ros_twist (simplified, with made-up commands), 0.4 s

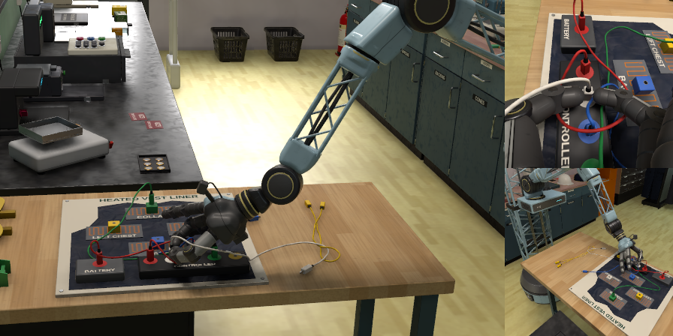R 1009 42 915, 81 -14 -57, -13 -99 5, 10, tips 0 -18 157, 30 114 166, 0 15 160, -30 117 163. Base. Camera 1180 1562 1701, -20 -91 -36, -98 20 4

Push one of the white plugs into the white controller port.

twist: {linear: {x: -0.051, y: -0.010, z: 0.109}, angular: {x: 0.01, y: 0.10, z: 0.07}}
gripper: {position: 0.017}
thumb: {thumb_x: 0.000, thumb_y: -0.003, thumb_z: 0.001}
index: {index_x: 0.000, index_y: 0.012, index_z: -0.009}
middle: {middle_x: 0.000, middle_y: 0.000, middle_z: -0.001}
ring: {ring_x: 0.000, ring_y: 0.006, ring_z: -0.005}
cmd_vel: {linear: {x: 0.000, y: 0.000}, angular: {z: 0.000}}
